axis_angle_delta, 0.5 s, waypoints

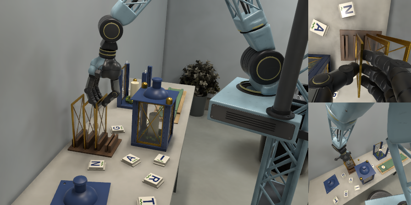R 552 360 202, 10 3 -99, 94 31 11, 0, tips 0 -12 175, 30 9 178, 0 10 178, -30 9 178. Camera -131 1209 651, 44 -81 -38, -87 -50 7

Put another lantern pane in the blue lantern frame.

position: 0.6 -5.4 15.9; rotation: -0.33 0.94 -0.03 0.1; thumb: 0.0 2.6 -1.4; index: 0.0 -1.2 -0.5; middle: 0.0 -1.2 -0.5; ring: 0.0 -1.4 -0.6
